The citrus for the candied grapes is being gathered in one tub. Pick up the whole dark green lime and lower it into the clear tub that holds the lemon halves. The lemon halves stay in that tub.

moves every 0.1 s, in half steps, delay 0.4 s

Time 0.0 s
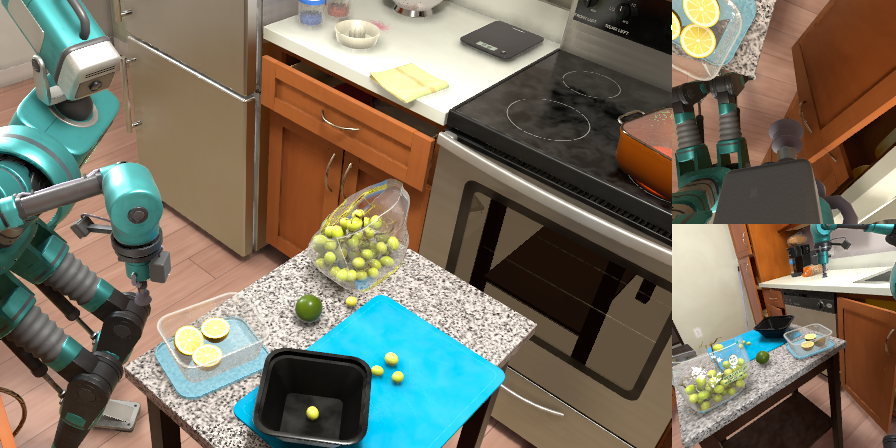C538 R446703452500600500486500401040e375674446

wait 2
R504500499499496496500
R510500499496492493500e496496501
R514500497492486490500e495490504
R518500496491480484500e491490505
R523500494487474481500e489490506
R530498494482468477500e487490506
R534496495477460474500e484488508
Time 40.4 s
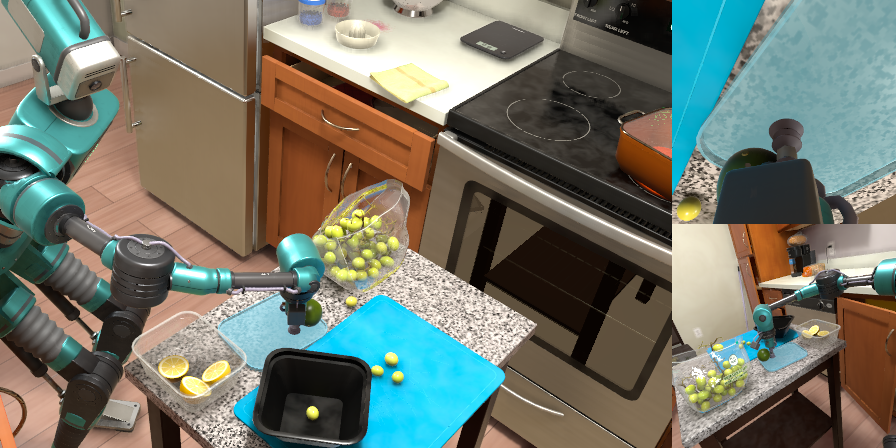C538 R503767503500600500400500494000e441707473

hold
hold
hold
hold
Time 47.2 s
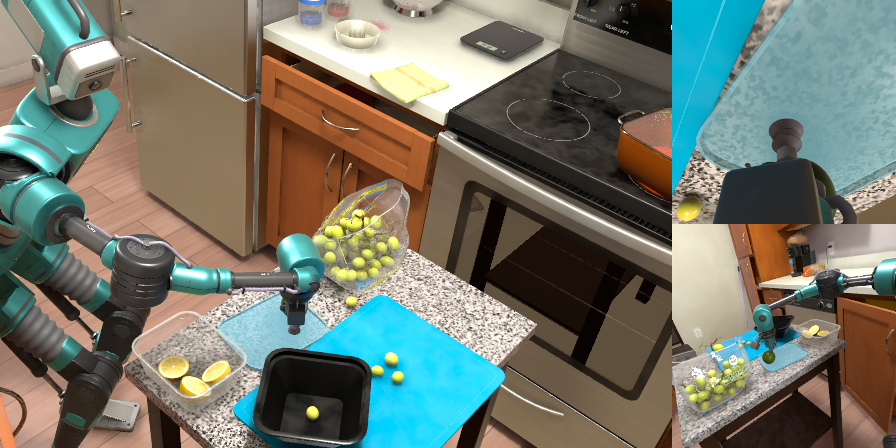C538 R503767503500600500400500494000e441707473

hold
hold
hold
hold
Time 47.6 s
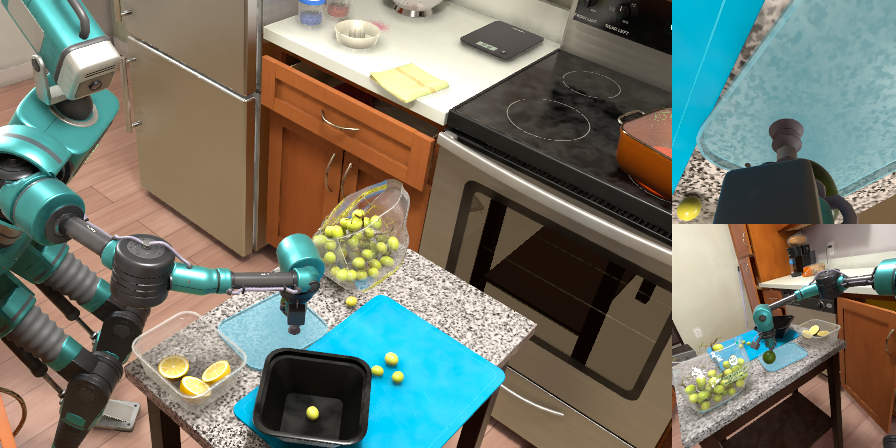C538 R503767503500600500400500494000e441707473

hold
hold
hold
hold
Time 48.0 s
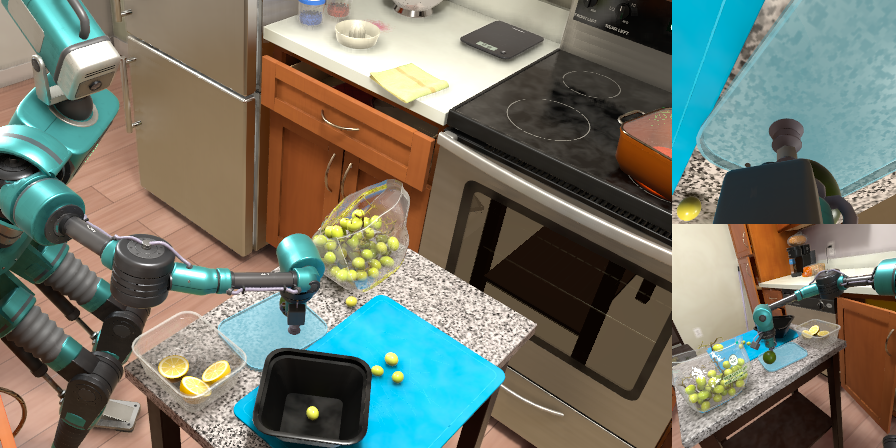C538 R503767503500600500400500494000e441707473

hold
hold
hold
hold
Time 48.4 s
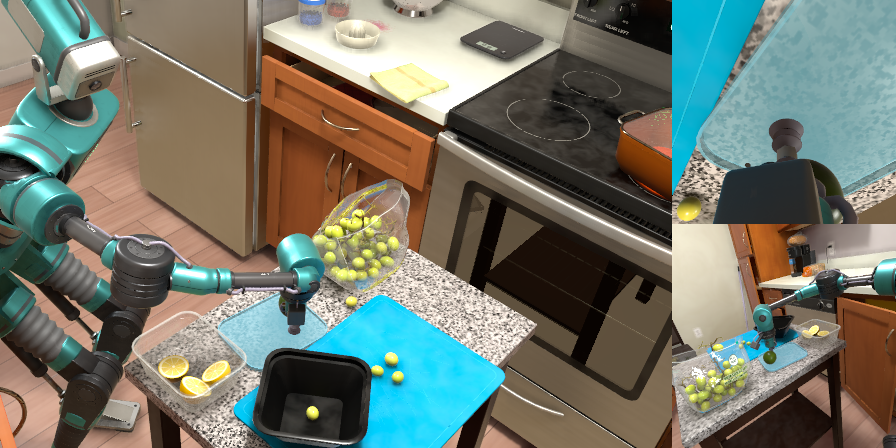C538 R503767503500600500400500494000e441707473

hold
hold
hold
hold
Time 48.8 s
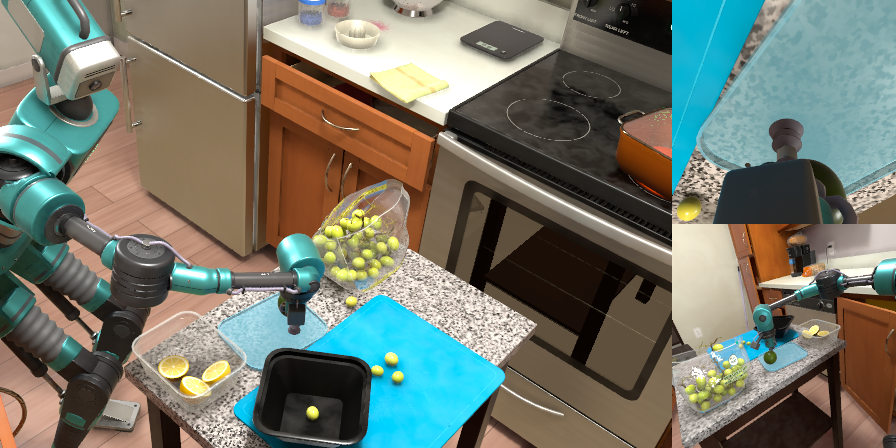C538 R503767503500600500400500494000e441707473

hold
hold
hold
hold
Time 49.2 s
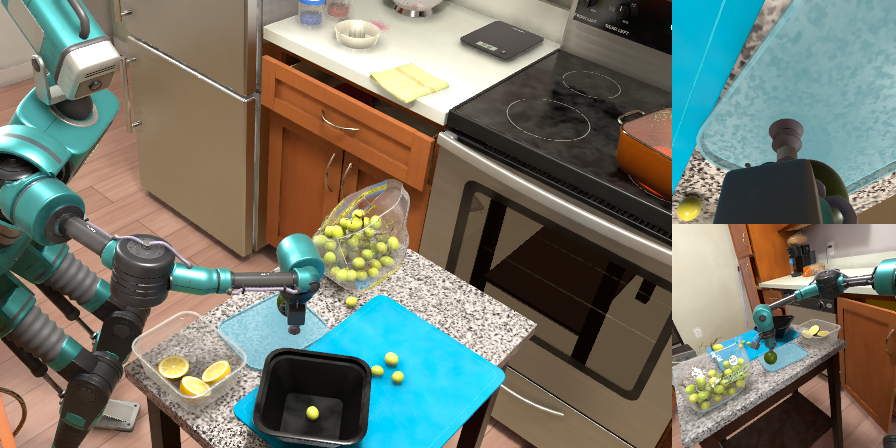C538 R503767503500600500400500494000e441707473

R500498500501500502500
hold
R498494501499500504500
R499492503500500506500
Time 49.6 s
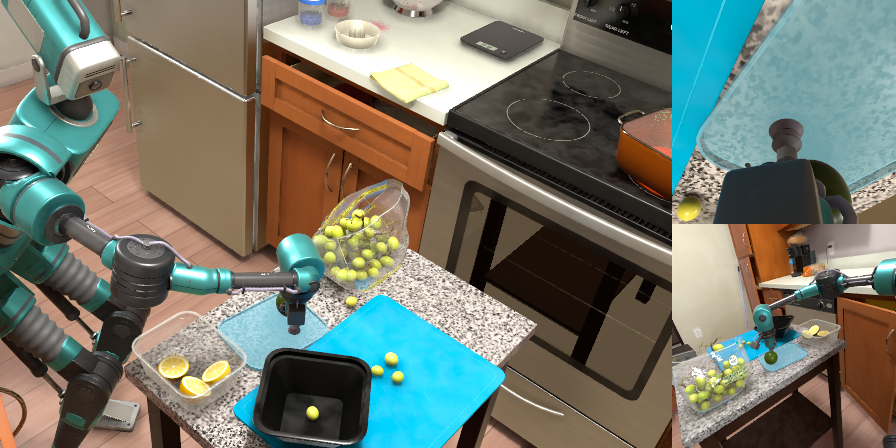C538 R503767503500600500400500494000e441707473

R499494503
hold
R498498501501500502500
hold
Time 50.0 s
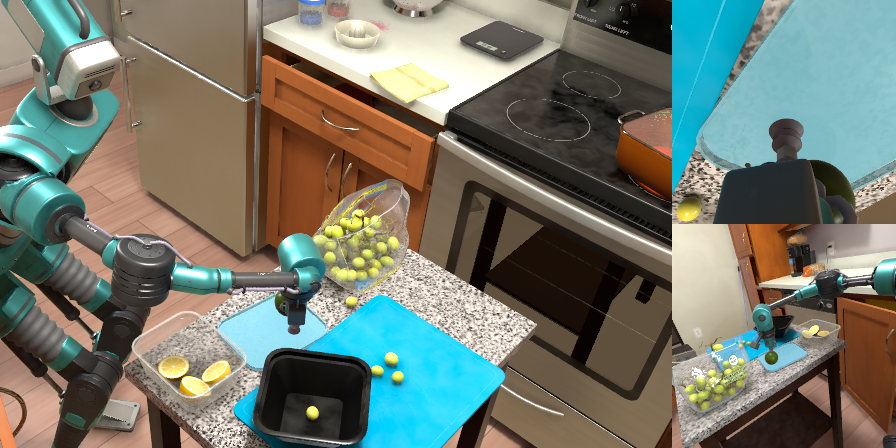C538 R503766503498600500400498494000e442706473

R500498500
R500496500501500502500
R498496501
R498496501501500502500
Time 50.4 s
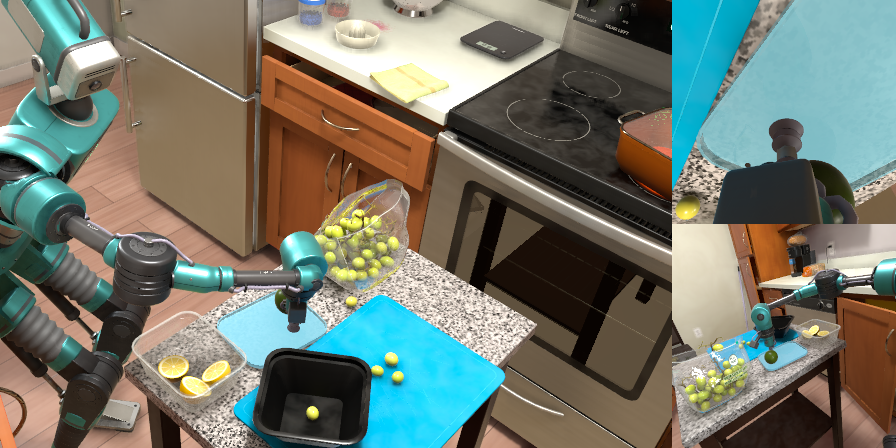C538 R502765503496600501400496494000e442706474

hold
R501498502
hold
hold
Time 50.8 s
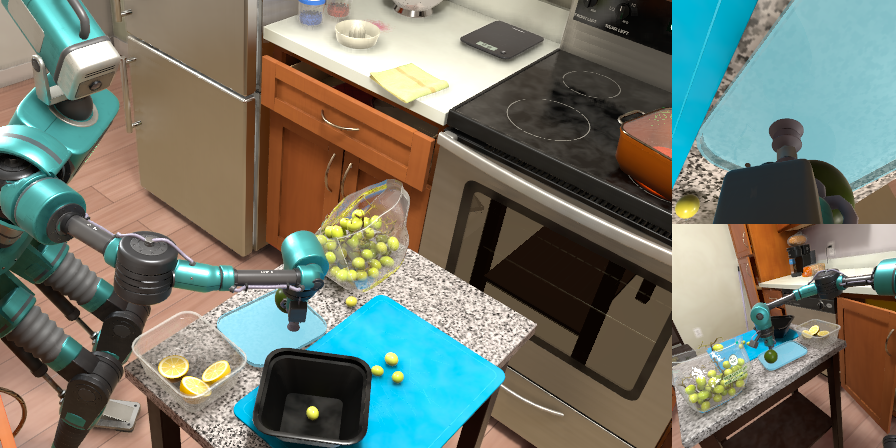C538 R502765503495600501400495494000e442706474

hold
R499502498501500497500
R501506497500500494500
R503508497499500492500
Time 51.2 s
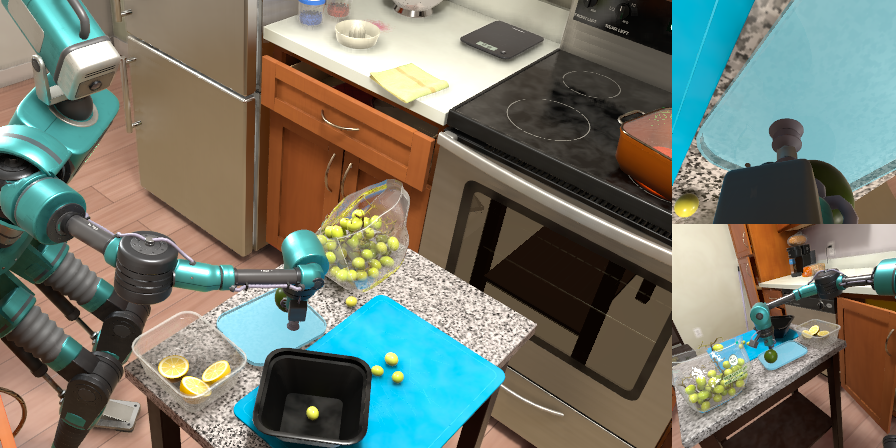C538 R502764503494600501400495494000e442706474

R502508499498500494500
R500504500499500496500
hold
hold
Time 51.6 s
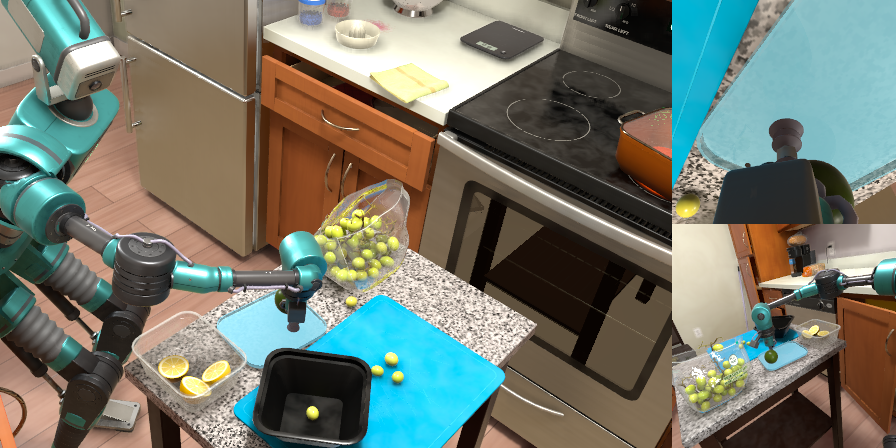C538 R503766503498600501400498494000e441706473

R500500500500500500530
hold
hold
R500500500
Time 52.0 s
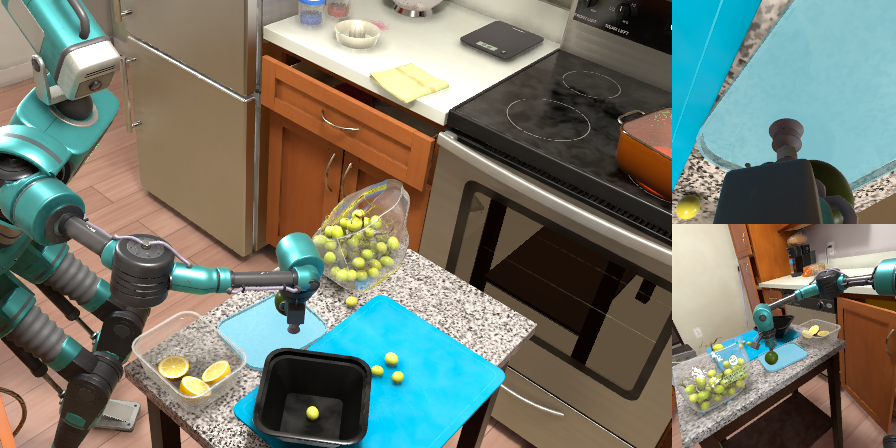C538 R503766503500600500400500494000e441707472

R500498500
R496490501
R490480501
R470484506
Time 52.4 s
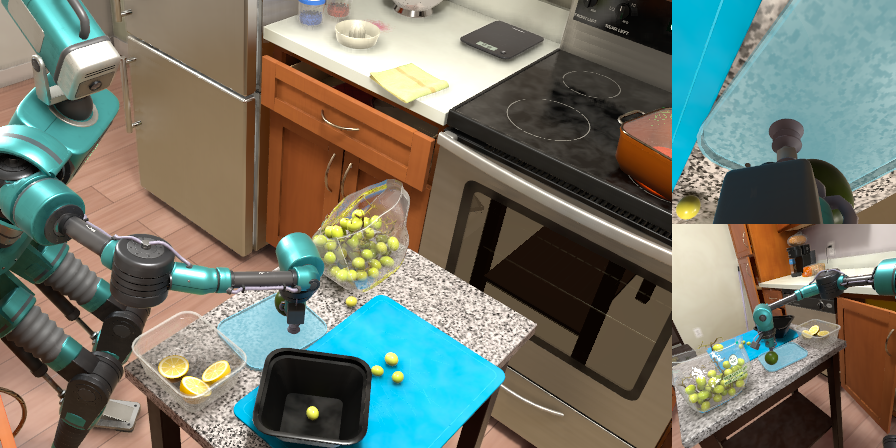C538 R503766503500600500400500494040e441707472

R450492515
R444496523e481486475
R449498530
R457500542
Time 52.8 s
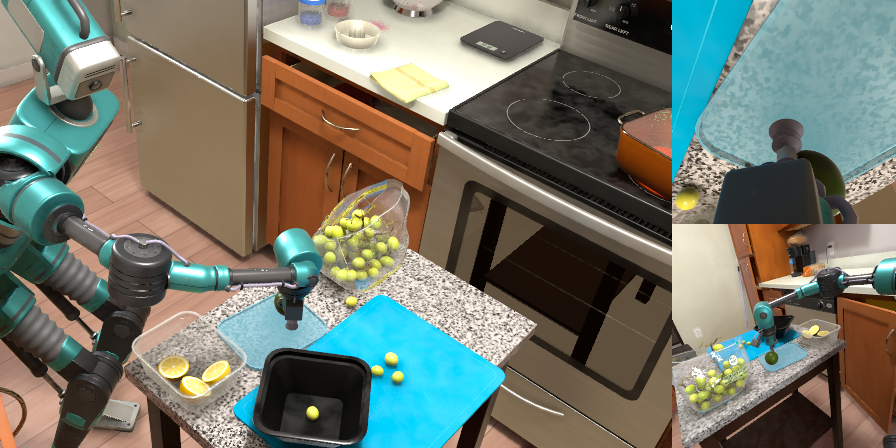C538 R499763504500600500400500494040e439705470

R470502548
R491502549
R508502544
R520502529
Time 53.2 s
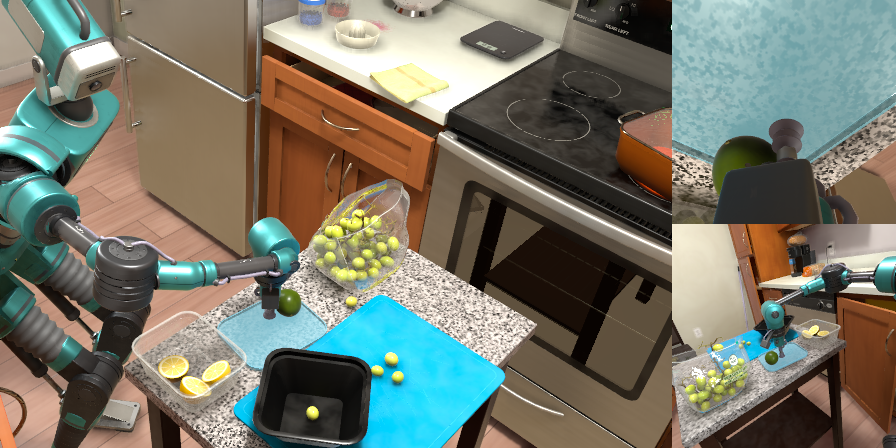C538 R488763512501600500400501494040e436703466

R523504513
R521502499
R518500490
R515500489
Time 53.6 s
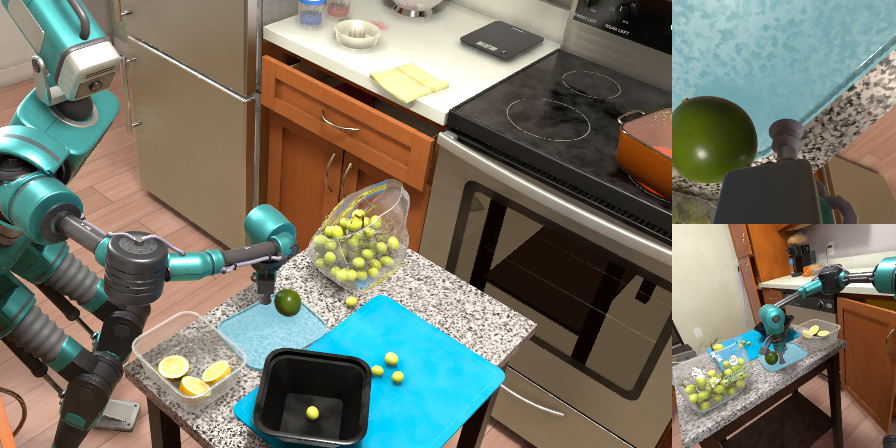C538 R490763520500600500400500494040e440703471

R515502489
R515502489
R515502489
R515500489
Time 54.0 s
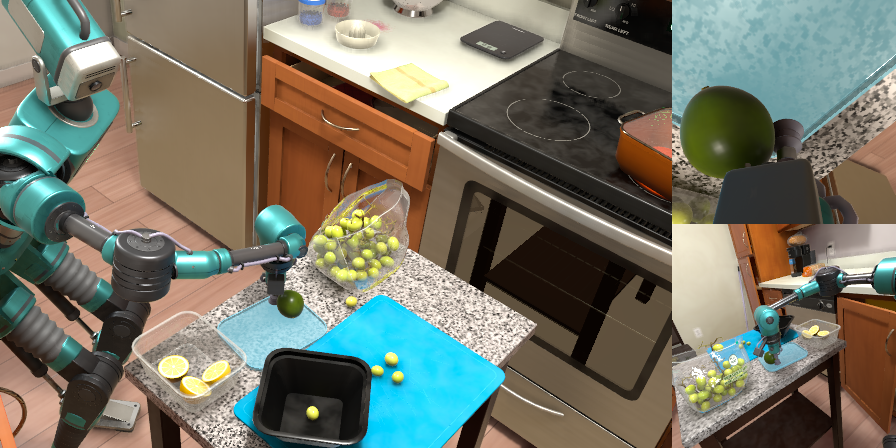C538 R493764518500600500400500494040e442704473

R515500489
R513502489
R511502490
hold
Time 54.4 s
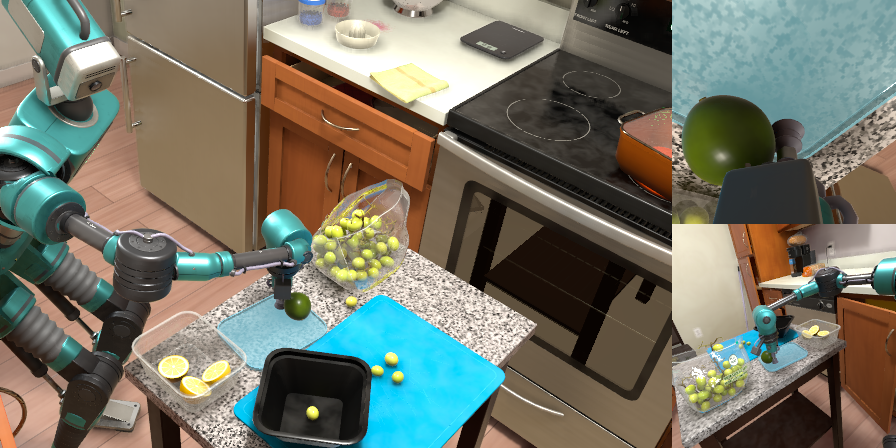C538 R496764516500600500400500494040e442705474

R501500497
hold
hold
R499502511
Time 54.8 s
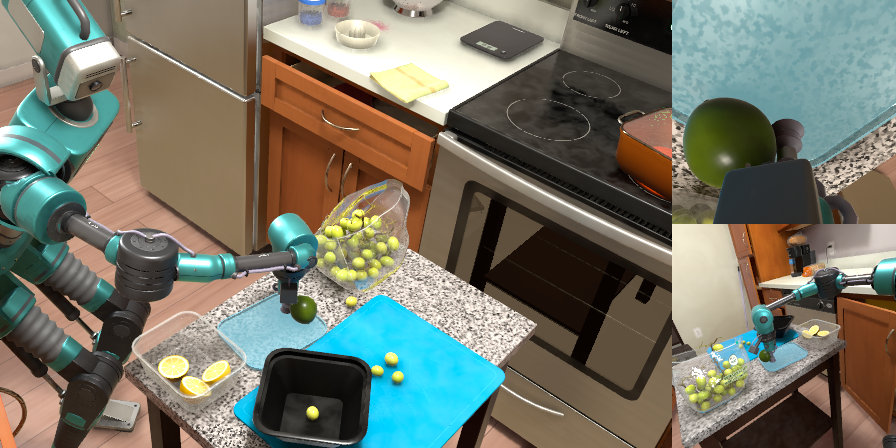C538 R499764514500600500400500494040e443705474

R502504518
R508504510
R513502496
R515500489
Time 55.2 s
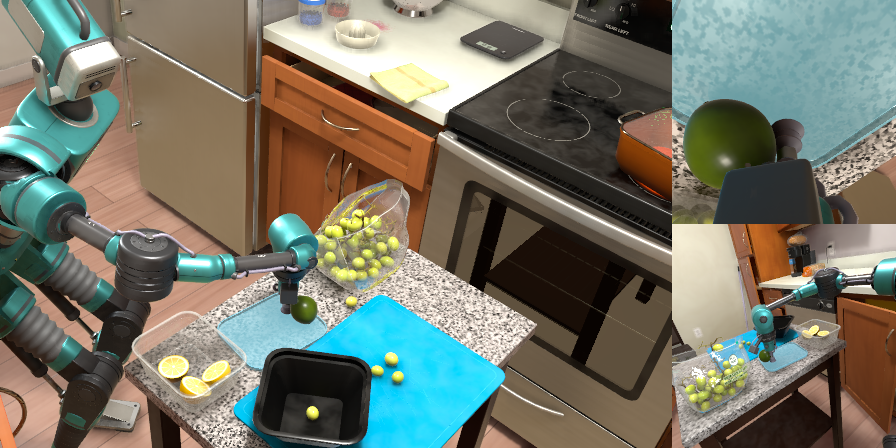C538 R499764515500600500400500494040e443705475

R515500489
R515502489
R515502487
R515500487
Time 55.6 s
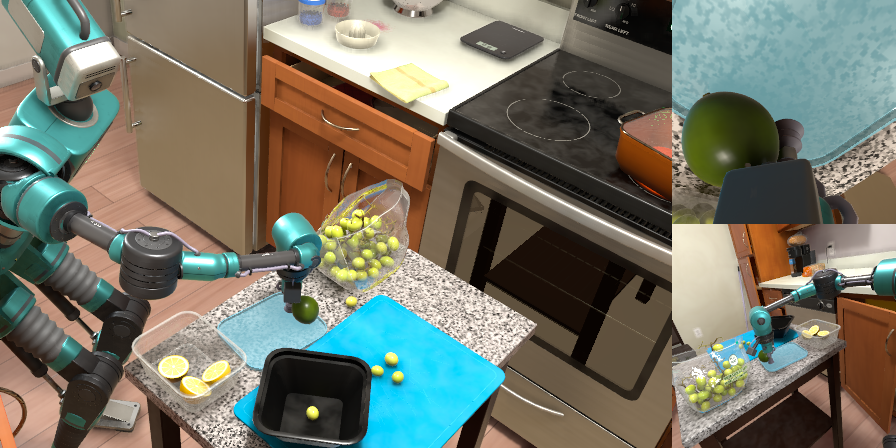C538 R502765514500600500400500494040e444706477

R513500487
R512502485
R510504484500500500460
R505506490
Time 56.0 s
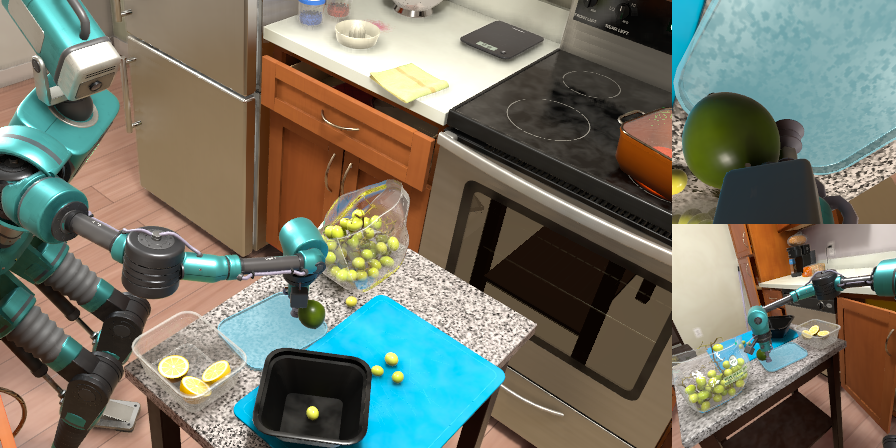C538 R505765511500600500400500494040e445706478

R503510495
hold
hold
hold
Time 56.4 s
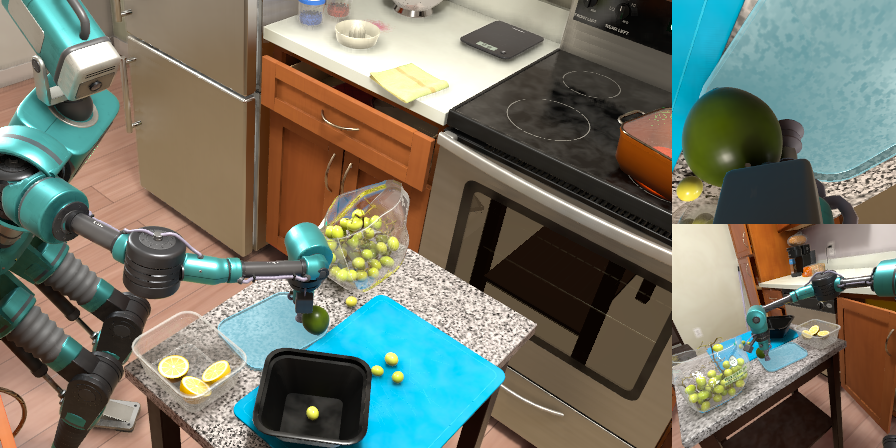C538 R506766509500600500400500494040e445707478

hold
hold
hold
hold
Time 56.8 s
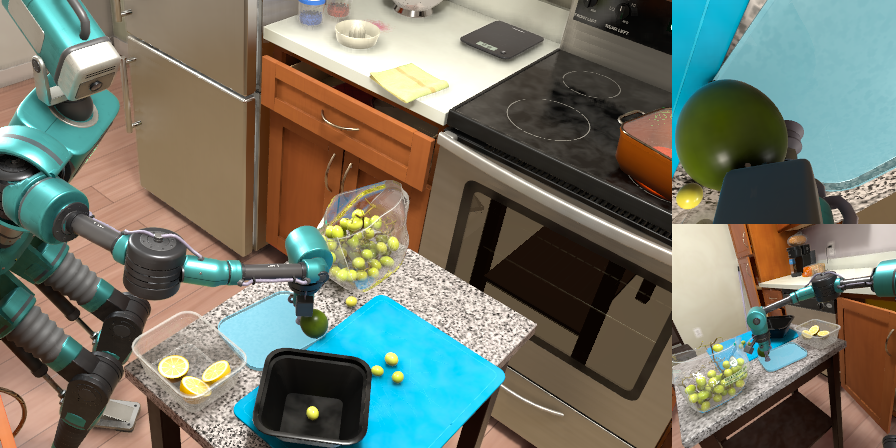C538 R506767509500600500400500494000e445708478

hold
hold
hold
hold
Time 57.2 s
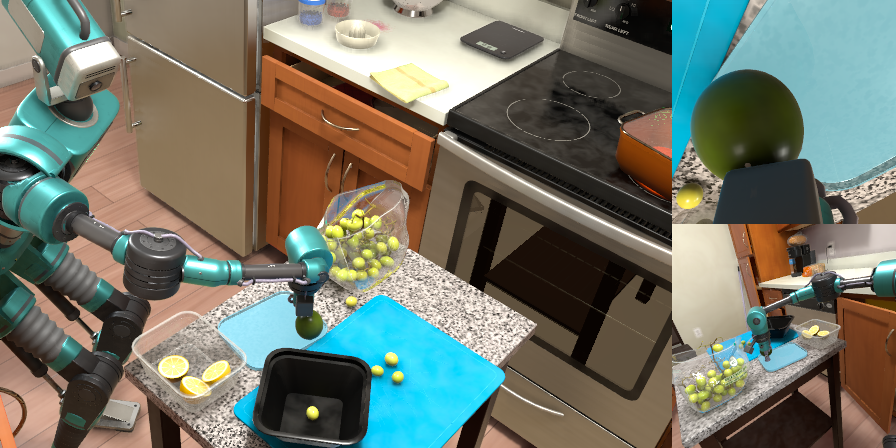C538 R506767509500600500400500494000e445708478

hold
hold
hold
hold
